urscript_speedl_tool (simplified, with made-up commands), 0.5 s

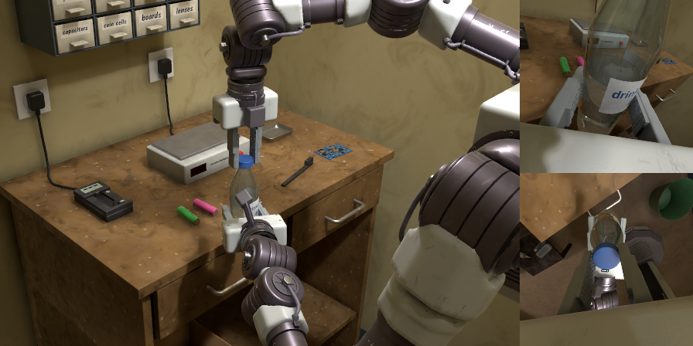R -16 524 1020, -1 100 1, 86 0 50, 32. L -20 635 1041, -22 14 96, 97 0 23, 54. Camera 721, 1 47 88, 100 -3 0

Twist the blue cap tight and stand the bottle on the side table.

right: speedl(in_tool([0.001, 0.001, 0.000, -0.01, -0.01, 1.90]), a=5)
right: rq_move(189)
left: speedl(in_tool([0.000, 0.000, 0.000, 0.00, 0.00, 0.00]), a=5)
left: rq_move(136)
